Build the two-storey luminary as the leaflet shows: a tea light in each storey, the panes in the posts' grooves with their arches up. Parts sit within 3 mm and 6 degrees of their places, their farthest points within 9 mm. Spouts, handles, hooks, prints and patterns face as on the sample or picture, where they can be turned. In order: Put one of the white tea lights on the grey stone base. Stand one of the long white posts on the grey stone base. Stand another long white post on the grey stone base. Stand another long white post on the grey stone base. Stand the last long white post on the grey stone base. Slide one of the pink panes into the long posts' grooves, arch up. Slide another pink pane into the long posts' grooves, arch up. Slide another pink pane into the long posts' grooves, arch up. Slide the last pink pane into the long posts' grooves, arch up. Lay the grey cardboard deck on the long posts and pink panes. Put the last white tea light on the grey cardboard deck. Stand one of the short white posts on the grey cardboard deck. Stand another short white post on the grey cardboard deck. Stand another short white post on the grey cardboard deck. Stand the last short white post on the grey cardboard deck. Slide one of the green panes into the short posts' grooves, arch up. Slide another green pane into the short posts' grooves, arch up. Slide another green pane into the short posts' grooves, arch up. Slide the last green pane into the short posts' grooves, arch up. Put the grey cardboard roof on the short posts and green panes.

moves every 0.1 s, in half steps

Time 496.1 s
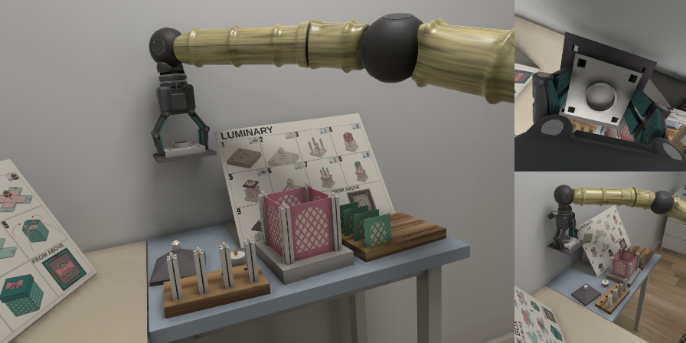C511 R452519465498600504594501535091e562483415

R509402493
R521418485
R543454474
R563492461
R576520451
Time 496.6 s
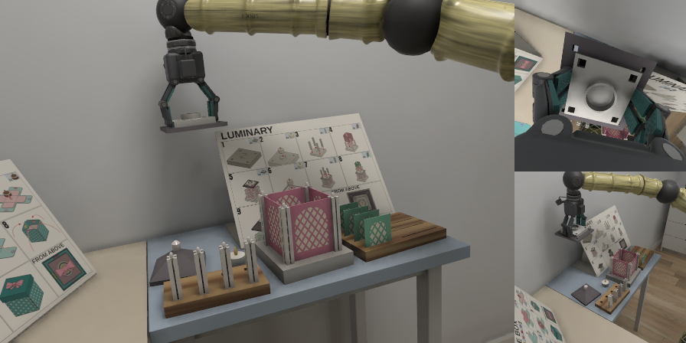C511 R463506458498600506594500534091e573472417

R583534445e622482550
R585540440e616488543
R587540440
R586542442
R586542442
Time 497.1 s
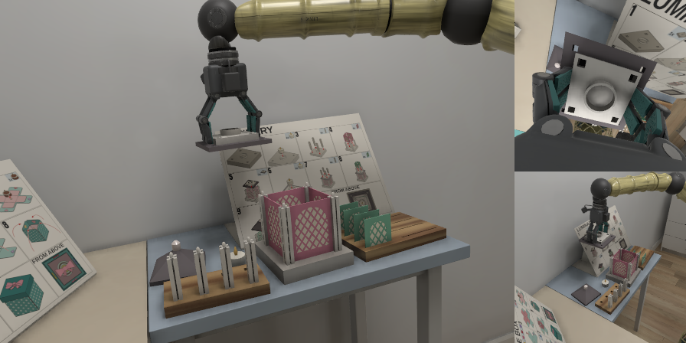C511 R486517442497600506594501535091e604470428

R585540440498500499500
R585540440
R585540440
R584542443
R569548453
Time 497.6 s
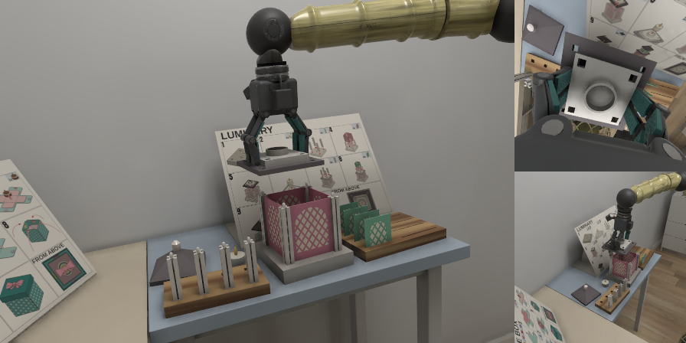C511 R509528426497600506594501534091e628471432

R552554463
R528550479
R510538491
R501520498
hold
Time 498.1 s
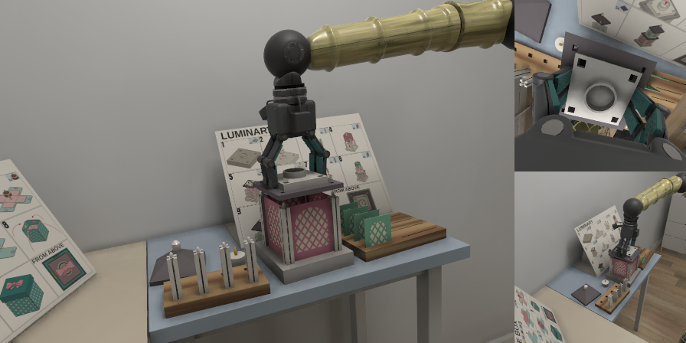C511 R514538423498600505594500534091e635474434

hold
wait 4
R500506500
R500510500
R500512500
R500512500
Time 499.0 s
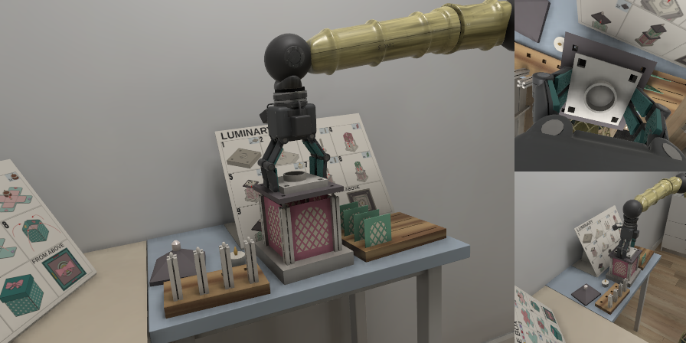C511 R514540423498600505594501534091e634475434

R498508499
R498504499
hold
R500502500
hold
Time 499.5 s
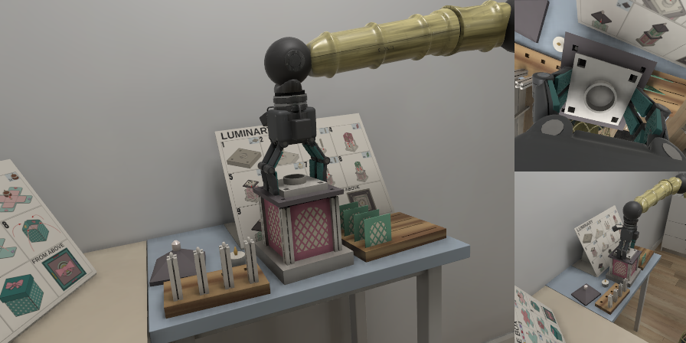C511 R514541423497600505594501535091e634476434

hold
R501506498
R501510498
R500510500
R500510500
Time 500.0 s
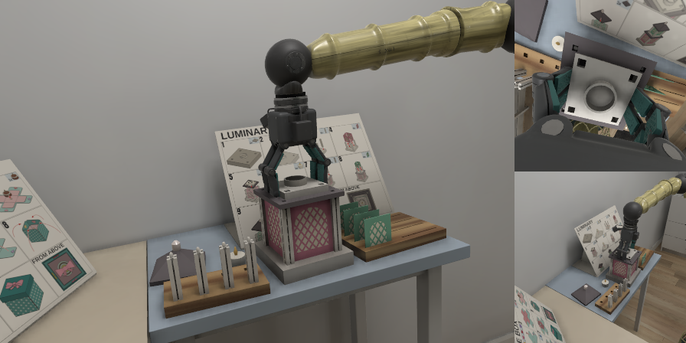C511 R514542423498600505594500535092e634476435

hold
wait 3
R500500500
hold
hold
hold
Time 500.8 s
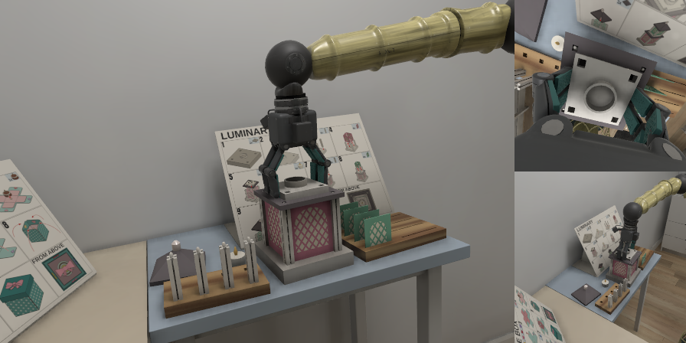C511 R515542423498600505594500535091e634476435

R500500500500500500520
hold
hold
hold
hold
hold
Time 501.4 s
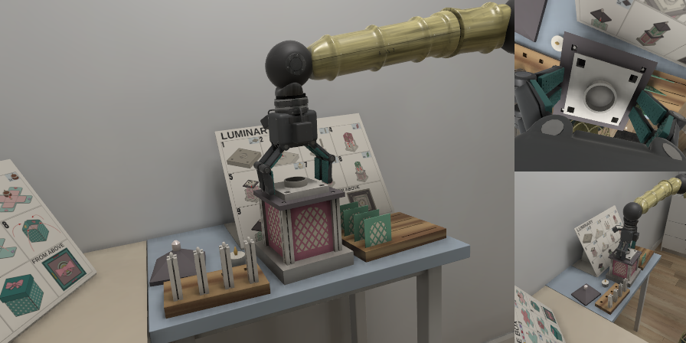C511 R515542423498600505594500535111e634476435

R498490499
R498478499
R498456499
R496438500
R481440499
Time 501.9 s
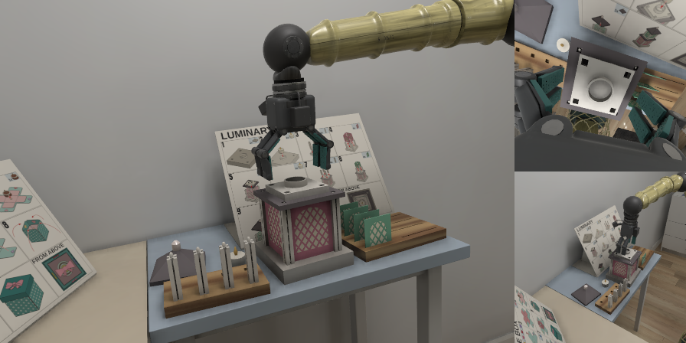C511 R514533423498600505594500535112e634472433

R464456498498500499460
R440486499496500498460
R421514502496500498460
R409528500496498498460
R408534499498498499473
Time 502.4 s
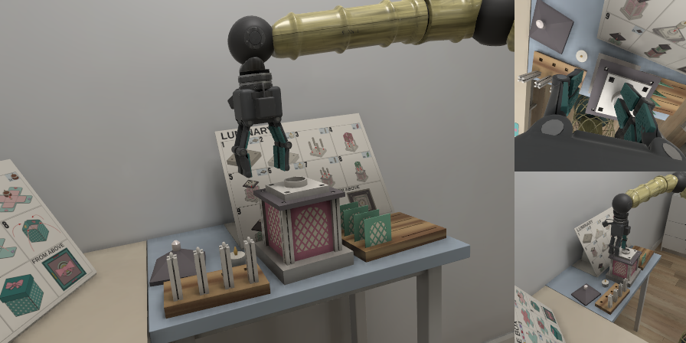C511 R497531423499600502594500535058e617472432

R416548498498500499500
R429564499498500499500
R452582500
R477592499
R494588500
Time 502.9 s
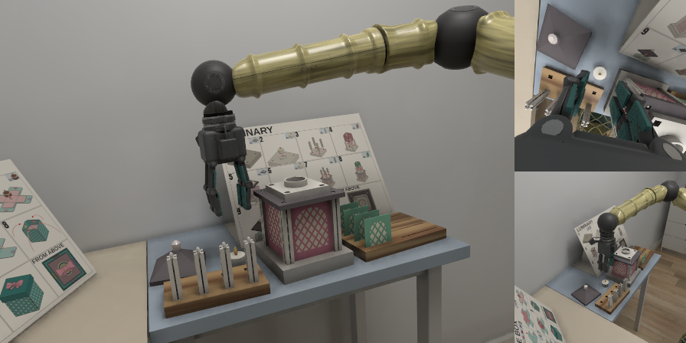C511 R481549423500600500594500535047e599482432

R500576500
R501554498
R500532500
R501514498
hold
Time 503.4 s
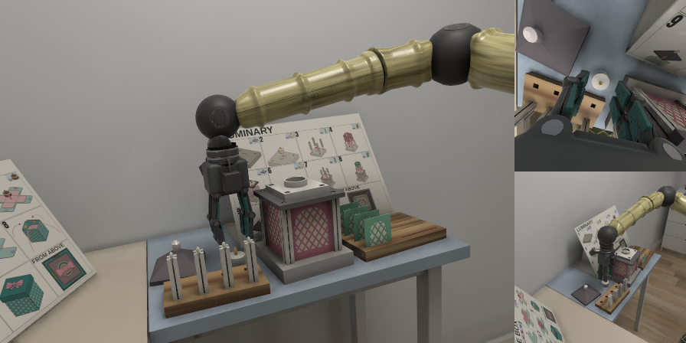C511 R480562423500600501594500535047e599488434

hold
hold
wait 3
R500510500
R499522502
R499536502
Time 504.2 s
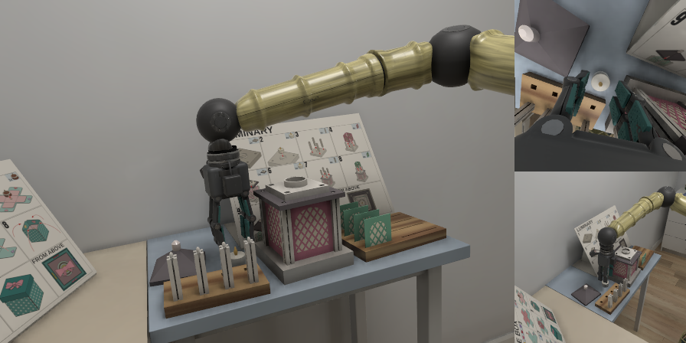C511 R481565423500600500594500535047e598489434

R500544500
R501538498
R500526500
R500512500
R500504500
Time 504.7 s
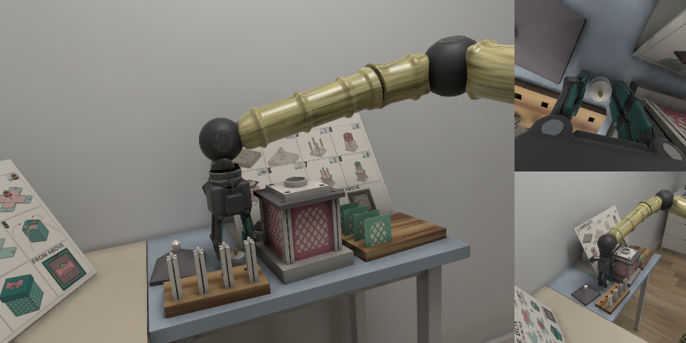C511 R481573423500600500594500535047e598493435

hold
R500500500500500500484
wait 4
R500500500500500500495
hold
hold
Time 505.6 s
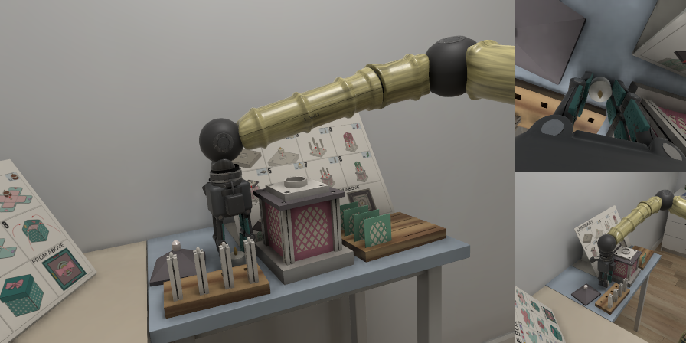C511 R481573423500600500594500535035e598493435

R500488500
R500474500
R499452497
R499432497
R500414500
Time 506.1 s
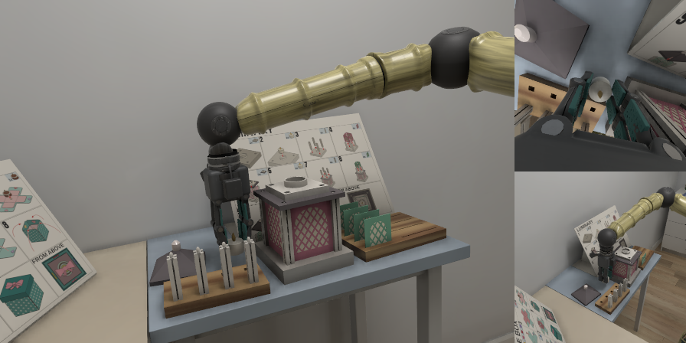C511 R480563423500600501594500535035e599488434

R500404500
R501402498
R504402500
R523408501
R546420499498500499500
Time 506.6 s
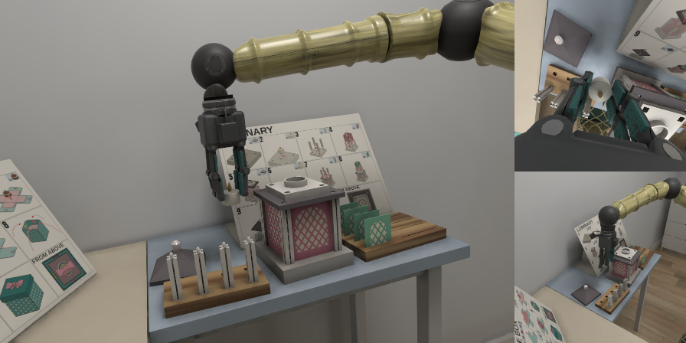C511 R483537423500600501594500535035e603475431

R569440500
R587462499
R595476500e593494510
R593482499
R578488499
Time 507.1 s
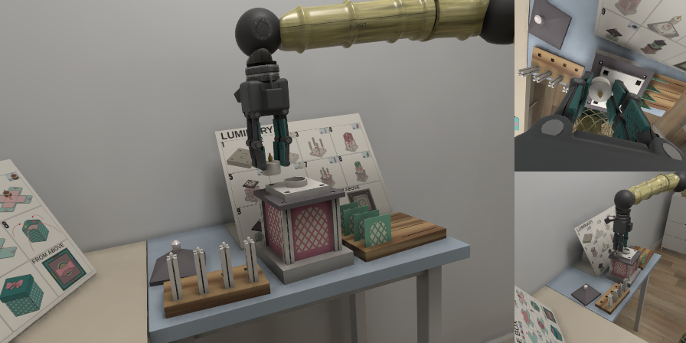C511 R506526423499600500594501535035e625471432

R559496498
R533510498
R514520502
R504516500
hold
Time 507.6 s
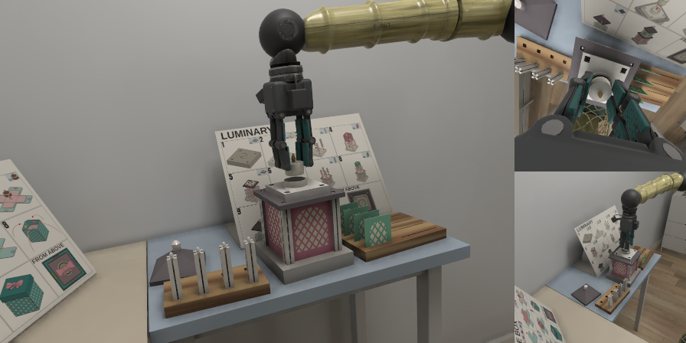C511 R515528423500600500594500535035e634472433

R498498499502500501500
hold
R500500500
hold
hold
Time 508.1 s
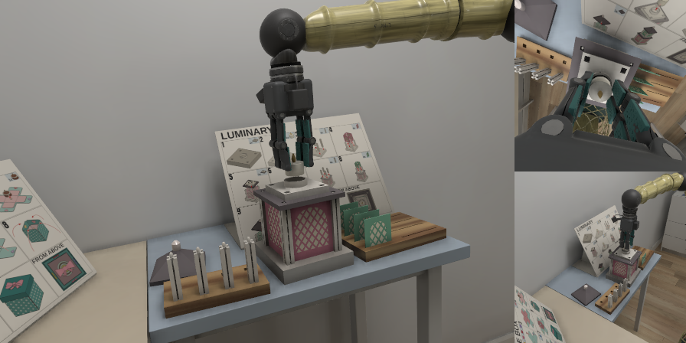C511 R515528423500600501594500535035e634471433

hold
R500506500
R501512498
R501514498
R500512500
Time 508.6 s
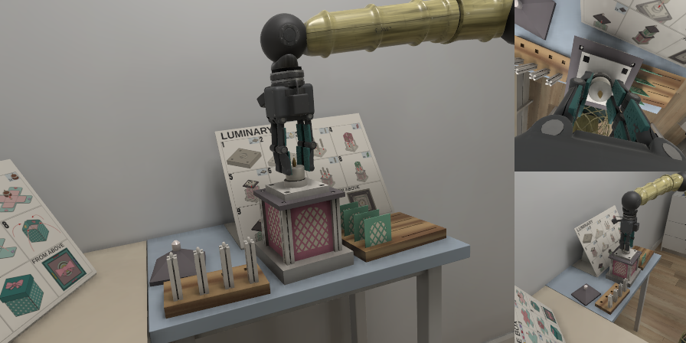C511 R515531423500600501594500535035e634472433

R500512500
R501512498
R501512498
R500510500
R500506500
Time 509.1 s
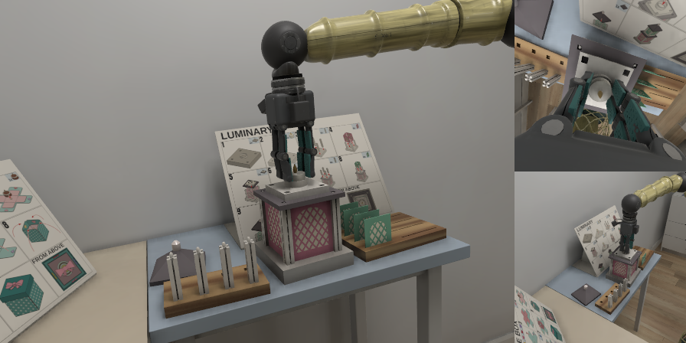C511 R515534423500600501594500535035e634474434

R500504500
hold
hold
R498502499500500500512
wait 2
R501500498
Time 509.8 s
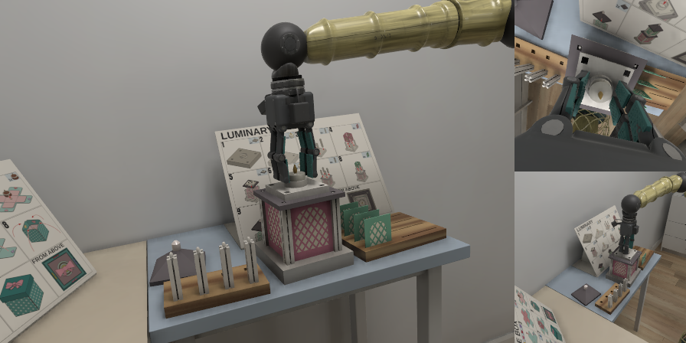C511 R515534423500600501594500535047e634474434

hold
hold
hold
R500488500
R498472499
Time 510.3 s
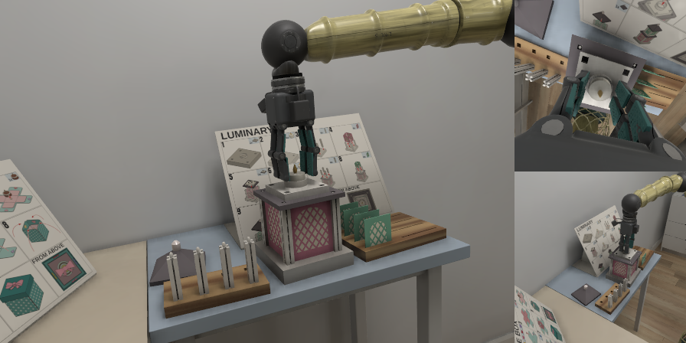C511 R515532423500600501594500535047e634473433

R494456493
R485448483500500500483
R465462464500504500500
R447482444500508500500
R433494432500508500500
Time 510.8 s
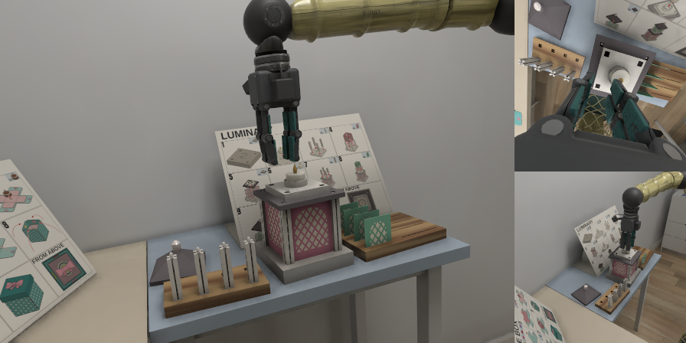C511 R506523413499600500595500532030e627467431

R430498424500510500500
R433510425498510499500
R440526435497508501500
R458556455499504502500
R476582475
